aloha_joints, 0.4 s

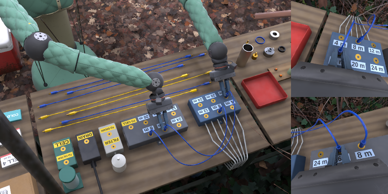R joints 90 -6 -111 53 -131 61 88, 1060 220 70, 76 -12 -64, -15 -99 1, 13. L joints 63 54 -62 70 -111 41 6, 1045 575 70, 75 -11 -66, -14 -99 1, 13. Torso joints 577. Camera 1548 -170 1305, -46 27 -85, 47 88 2
[1.105, 0.949, -1.083, 1.226, -1.933, 0.710, 0.106, 0.12, 1.566, -0.112, -1.936, 0.924, -2.287, 1.066, 1.542, 0.12, 0.577]

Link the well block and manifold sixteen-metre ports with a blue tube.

[1.105, 0.953, -1.083, 1.236, -1.945, 0.707, 0.116, 0.24, 1.569, -0.109, -1.934, 0.931, -2.286, 1.067, 1.541, 0.24, 0.578]
